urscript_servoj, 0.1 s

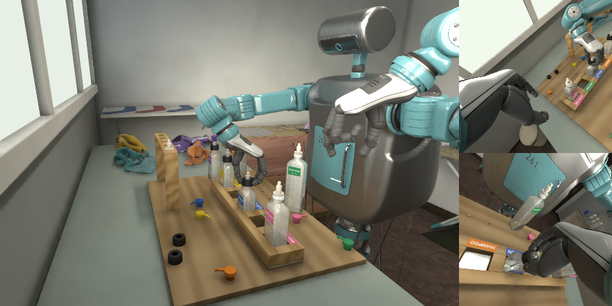R joints 90 2 -79 62 115 -99 -92, 435 27 140, 0 0 -100, -91 42 0, 25, tips 15 23 124, 24 64 126, 6 63 125. L joints 89 91 -48 120 108 -79 20, 386 347 312, -6 -20 -98, -95 30 0, 25, tips 15 -19 124, 15 -74 125, 7 -44 74. Torso joints 298. Base. Camera 749 745 447, -32 -90 -28, -94 33 2
servoj([1.5701, 0.0411, -1.3736, 1.0893, 2.0127, -1.7262, -1.6019]) # right
rq_move(188) # right
set_thumb([0.015, 0.023, 0.124]) # right
set_index([0.024, 0.064, 0.126]) # right
set_middle([0.006, 0.063, 0.125]) # right
servoj([1.5453, 1.5916, -0.8433, 2.0990, 1.8768, -1.3767, 0.3475]) # left
rq_move(188) # left
set_thumb([0.015, -0.019, 0.124]) # left
set_index([0.015, -0.074, 0.125]) # left
set_middle([0.007, -0.044, 0.074]) # left
set_torso([0.298])
set_base([0.000, 0.000, 0.0000])

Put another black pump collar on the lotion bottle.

servoj([1.5538, 0.1436, -1.3699, 1.2365, 2.0040, -1.5542, -1.3524]) # right
rq_move(227) # right
set_thumb([0.017, 0.044, 0.119]) # right
set_index([0.022, 0.052, 0.122]) # right
set_middle([0.006, 0.056, 0.122]) # right
servoj([1.5452, 1.5908, -0.8432, 2.0992, 1.8760, -1.3771, 0.3485]) # left
set_thumb([0.015, -0.018, 0.124]) # left
set_base([0.000, 0.000, 0.0002])
